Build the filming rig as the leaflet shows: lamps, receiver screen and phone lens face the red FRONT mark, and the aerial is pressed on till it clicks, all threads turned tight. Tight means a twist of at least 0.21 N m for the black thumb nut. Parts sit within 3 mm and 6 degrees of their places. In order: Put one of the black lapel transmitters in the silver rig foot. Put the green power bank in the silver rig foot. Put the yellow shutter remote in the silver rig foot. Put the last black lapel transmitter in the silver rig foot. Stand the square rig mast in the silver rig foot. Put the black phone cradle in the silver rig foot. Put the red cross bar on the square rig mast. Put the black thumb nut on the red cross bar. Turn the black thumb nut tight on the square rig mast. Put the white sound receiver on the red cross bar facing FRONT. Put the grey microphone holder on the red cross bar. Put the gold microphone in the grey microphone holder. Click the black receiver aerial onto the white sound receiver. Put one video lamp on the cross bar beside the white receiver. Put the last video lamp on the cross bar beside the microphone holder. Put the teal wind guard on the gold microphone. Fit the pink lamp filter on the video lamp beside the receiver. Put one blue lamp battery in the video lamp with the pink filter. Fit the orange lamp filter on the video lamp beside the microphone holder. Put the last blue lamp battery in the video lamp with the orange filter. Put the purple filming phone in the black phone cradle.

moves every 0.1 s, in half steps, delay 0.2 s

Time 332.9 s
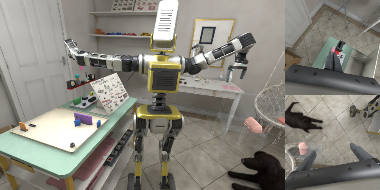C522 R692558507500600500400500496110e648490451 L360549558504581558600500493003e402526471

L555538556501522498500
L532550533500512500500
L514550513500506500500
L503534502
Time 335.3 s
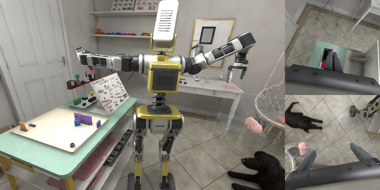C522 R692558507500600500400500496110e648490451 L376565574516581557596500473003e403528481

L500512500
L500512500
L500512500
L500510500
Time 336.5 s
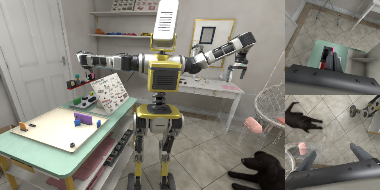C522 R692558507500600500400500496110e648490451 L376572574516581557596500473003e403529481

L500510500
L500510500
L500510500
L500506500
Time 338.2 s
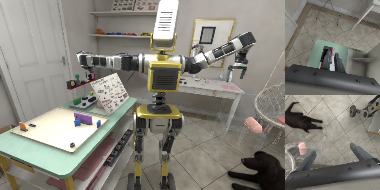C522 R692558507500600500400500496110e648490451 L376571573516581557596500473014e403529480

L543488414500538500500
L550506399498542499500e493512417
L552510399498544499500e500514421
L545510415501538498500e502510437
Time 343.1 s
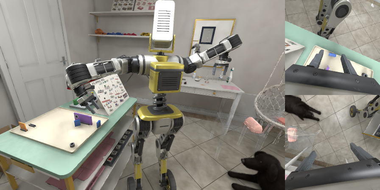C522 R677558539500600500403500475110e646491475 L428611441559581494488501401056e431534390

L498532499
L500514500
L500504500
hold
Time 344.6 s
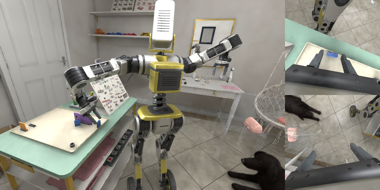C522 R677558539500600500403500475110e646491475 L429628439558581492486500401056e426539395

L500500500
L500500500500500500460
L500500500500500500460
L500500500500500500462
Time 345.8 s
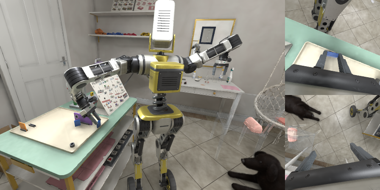C522 R677558539500600500403500475110e646491475 L429629439558581492486500401035e426539395

L493420524500486500500e520480482
L487406541500476500500e513482489
L482398559499466497500e511486490
L477396567499460497500e505494496
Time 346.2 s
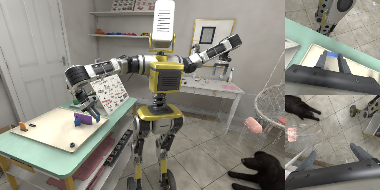C522 R677558538500600500403500475110e646491475 L428617442558581495492500400035e429536392

L475396571501458498500
L475396571501458498500
L475396571501460498500
L474396573501458498500e479494516
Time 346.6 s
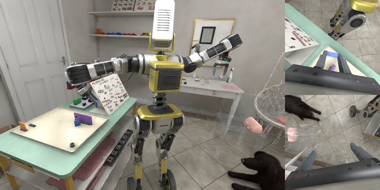C522 R677558538500600500403500475110e646490475 L423594456557581512520500402035e431534391

L473400574500456500500e474496520
L470408580500452500500e470492524
L466416586503448499500e466490531
L461432593503446499500
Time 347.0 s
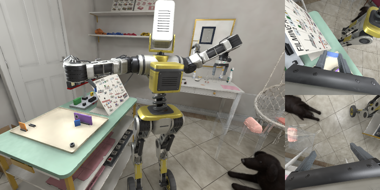C522 R677558539500600500403500475110e646492475 L417571472550581529550500413035e426532394

L458448599503442499500
L456464602502438501500
L454476603502436501500
L454488603502436501500e461492554
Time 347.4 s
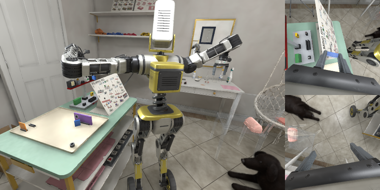C522 R677558538500600500403500475110e646491475 L409556492535581547581500441035e419528402

L452496602502436501500e459498566
L452500602502436501500
L451502599502436501500
L451500599502436501500
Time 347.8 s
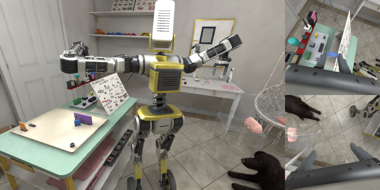C522 R677558539500600500403500475110e646491475 L399553514509581558599500485035e410526414

L452500597500434500500
L452500597499434502500
L452500594501434503500
L453500593501436503500e502514635
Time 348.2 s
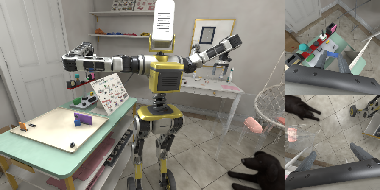C522 R677558538500600500403500475110e646491475 L389553536481581555594499533035e402529436

L454500594499436502500e518502640
L456500590499438502500
L460502583501440503500
L466514570500448504500
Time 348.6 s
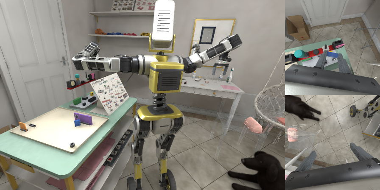C522 R677558538500600500403500475110e646491475 L378553557458582540567499574035e402532467

L472532560498456503500
L481546540499472502500
L492552518501486503500
L494540503
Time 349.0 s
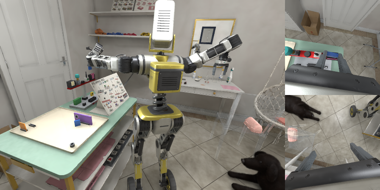C522 R677558539500600500403500475110e646491475 L371556573445582519533500594035e414530494

L497522501
L500512500
L500508500
L498506499
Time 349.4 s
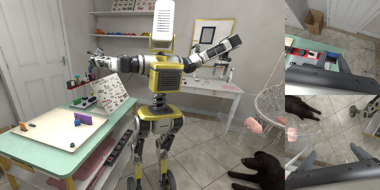C522 R677558538500600500403500475110e646491475 L370565576443581516527500596035e417533497

hold
hold
hold
hold
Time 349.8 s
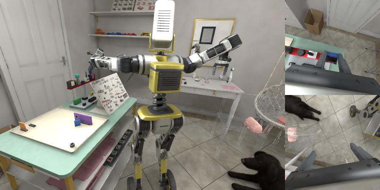C522 R677558539500600500403500475110e646491475 L370566576443581516527500596035e417534497

L501502498
L501504498
L501508498
L500510500
L500510500
L500510500
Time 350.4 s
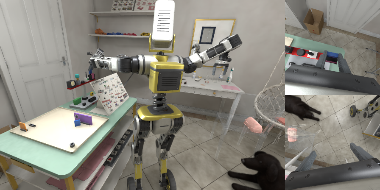C522 R677558539500600500403500475110e646491475 L370567575443581516527500596035e416534497

L500510500
L500510500
L500508500
L500508500
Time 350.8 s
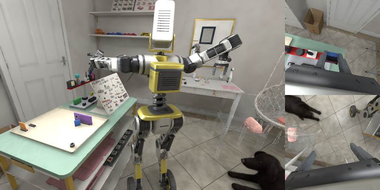C522 R677558539500600500403500475110e646491475 L370570575443581516527500596035e416535497

L500510500
L500510500
L500510500
L500510500
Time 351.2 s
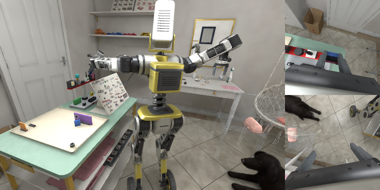C522 R677558539500600500403500475110e646491475 L370572575443581516527500596035e416536496

L500510500
L500510500
L500510500
L500510500
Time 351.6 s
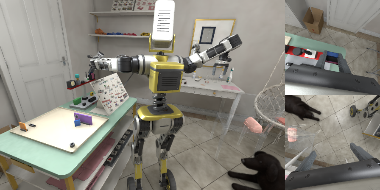C522 R677558539500600500403500475110e646491475 L370574575443581516527500596035e416537496

L500508500
hold
hold
L500504500498500499510
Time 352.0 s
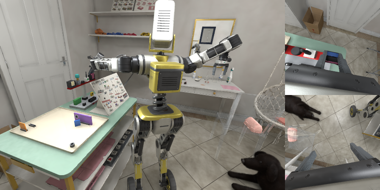C522 R677558538500600500403500475110e646491475 L370576575443581516527500596035e416538496

L500504500498500499508
L500502500500500500500
L500500500
hold
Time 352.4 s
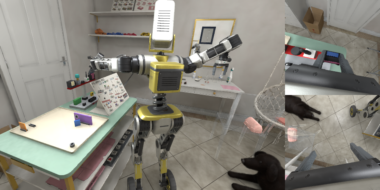C522 R677558539500600500403500475110e646491475 L370576575443581516527500596043e416538496

hold
L500486500
L500468500500500500481
L498442492
L491426476
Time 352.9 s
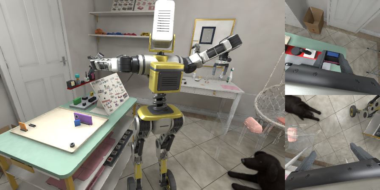C522 R677558539500600500403500475110e646491475 L370575575443581516527500596043e416538496

L480430444
L469446415
L459472392501500503500
L453492378
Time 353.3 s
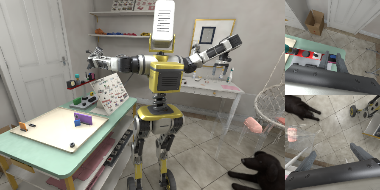C522 R677558539500600500403500475110e646491475 L368561569443581516527500596024e412532491

L452502372499502502500
L452502372
L455502371502500501500
L455504371501500503500
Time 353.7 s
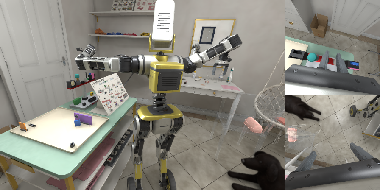C522 R677558539500600500403500475110e646491475 L358557543442579517528500596024e402533466

L454508373
L454516376500502500500
L454526376502502501500
L455534379501500503500e536480403
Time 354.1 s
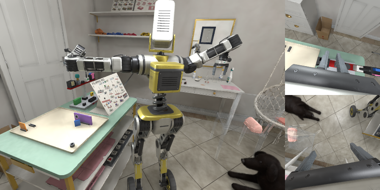C522 R677558538500600500403500475110e646491475 L347558515440578517528500596024e401529438

L456544381e538484420
L458552385501500503500e538484432
L458558385
L459564388
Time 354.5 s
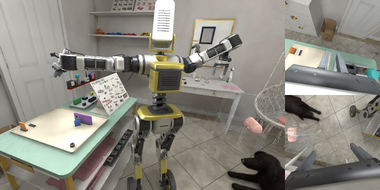C522 R677558538500600500403500475110e646491475 L337566488439577519529500596024e409524416

L460568391499502502500
L462568392501502503500
L462566392e514518480
L462566392e507530488
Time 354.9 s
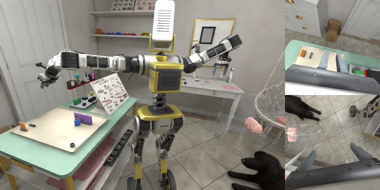C522 R677558539500600500403500475110e646491475 L328580463438576519529500596024e415522407

L461568393501502503500e501542494
Re500500500 L461566396e500560500
L468568416
L478572438499500502500
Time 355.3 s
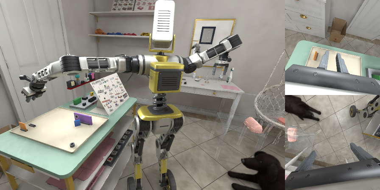C522 R677558539500600500403500475110e646491475 L319595439437575520530499595024e417528404

L485570459
L493566477
L497550494
L500526500
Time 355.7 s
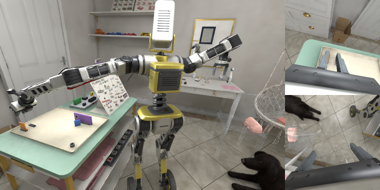C522 R677558539500600500403500475110e646491475 L314611423436574520530500595024e416544407

L500508500
hold
hold
hold
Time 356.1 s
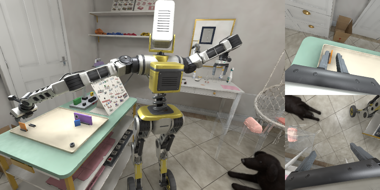C522 R677558539500600500403500475110e646491475 L313618423436574520530500595024e415549410

L501508498
L502518497500502500500
L501528498e503536515
L500534500e503542523
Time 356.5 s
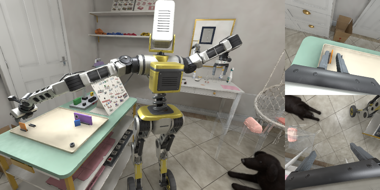C522 R677558539500600500403500475110e646491475 L313619422436574520530500595024e415550411

L500526500e502528517
L500512500e500514507
Le501506503
hold
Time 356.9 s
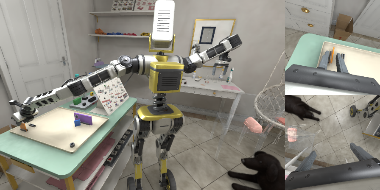C522 R677558539500600500403500475110e646491475 L313625422436574521531500595024e415557414

hold
L501500498500500500476
hold
hold
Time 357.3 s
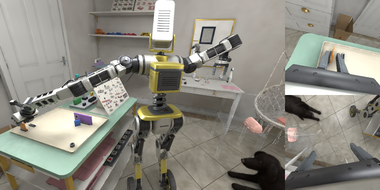C522 R677558539500600500403500475110e646491475 L313625422436574521531500595021e416558415

hold
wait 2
L500488500
L499470502e507486481
L504444509500504500500e511472465
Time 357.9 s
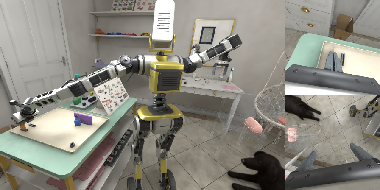C522 R677558539500600500403500475110e646491475 L313625422436574521531500595003e416558414

L510426522500510500500
L522420550500524500500
L532424577500536500500
L538430589500544500500
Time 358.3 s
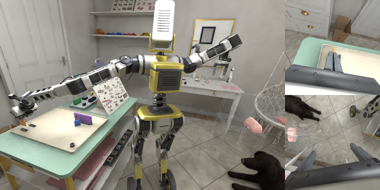C522 R677558539500600500403500475110e646491475 L315614424437574523534500594003e418551407

L542432594503548499500
L544434595503548499500
L547434595500546500500
L547434595500548500500
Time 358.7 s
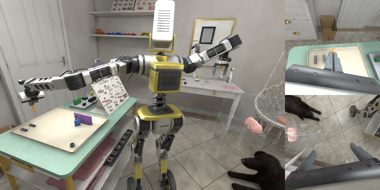C522 R677558539500600500403500475110e646491475 L323597443447574541562500579003e420544402

L544434595501548498500
L544434595503548499500
L546434592502546501500e473492530
L547434590500546500500e471492538
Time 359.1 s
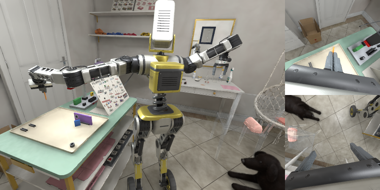C522 R677558538500600500403500475110e646491475 L333582464465575557585500552003e418540403

L545434589501546498500e465484547
L545434589501546498500e463480555
L546434587500546500500e464480562
L544438584500544500500
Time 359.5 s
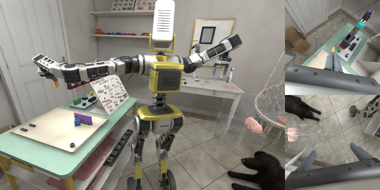C522 R677558538500600500403500475110e646491475 L343568484487574566598500519003e412537411

L541446577500540500500
L534474561500532500500
L525504545500524500500
L513530526500514500500
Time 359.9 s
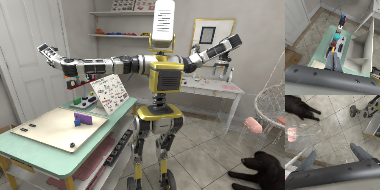C522 R677558539500600500403500475110e646491475 L353554502510575566599500485003e405532426

L505540512502506501500
L502532504
L500516500
L500508500
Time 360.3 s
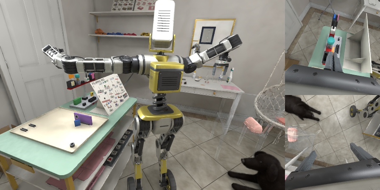C522 R677558539500600500403500475110e646491475 L357559509518574564596500473003e403531430

L500508500
hold
hold
L500502500
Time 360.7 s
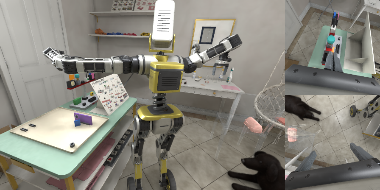C522 R677558539500600500403500475110e646491475 L357561509518574565596501473003e403531429

hold
hold
hold
L501502498
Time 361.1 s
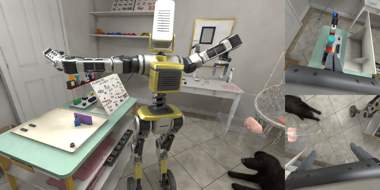C522 R677558539500600500403500475110e646491475 L357562509518574565596501473003e403531429

L501504498
L501508498
L501510498
L500510500
L500510500
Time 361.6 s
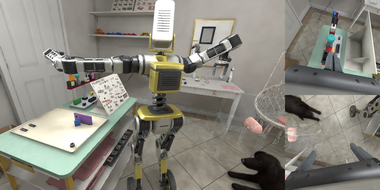C522 R677558539500600500403500475110e646491475 L357563509518574565596501473003e403531429

L500510500
L500512500
L500512500
L500510500
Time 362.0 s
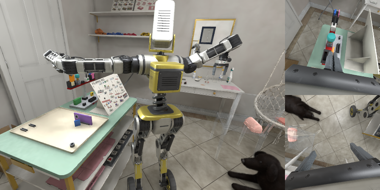C522 R677558539500600500403500475110e646491475 L357566509518574565596501473003e404532428

L500510500
L500510500
L500510500
L500510500
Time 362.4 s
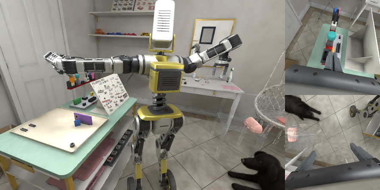C522 R677558539500600500403500475110e646491475 L357568509518574565596501473003e404532428

L500510500
L500510500
L500510500
L500510500
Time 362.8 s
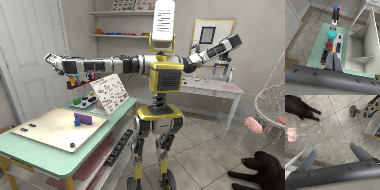C522 R677558539500600500403500475110e646491475 L357570509518574565596501473003e404532428

L500510500
L500512500
L500512500
L500510500
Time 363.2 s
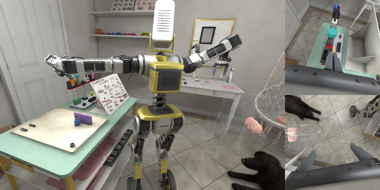C522 R677558539500600500403500475110e646491475 L357573509518574565596501473003e404532428

L500510500
L500510500
L500510500
L500510500
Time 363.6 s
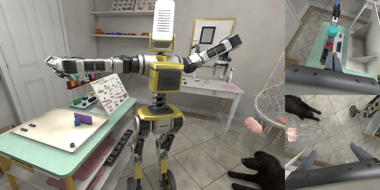C522 R677558539500600500403500475110e646491475 L357575509518574565596501473003e404532428

L500510500498500499500
hold
L500502500500500500500
hold
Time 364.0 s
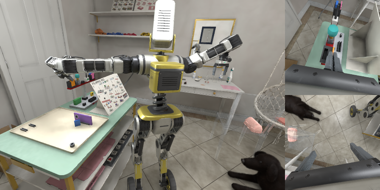C522 R677558538500600500403500475110e646491475 L357576509518574565596500473003e404532428

hold
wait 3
L500502500498500499511
hold
hold
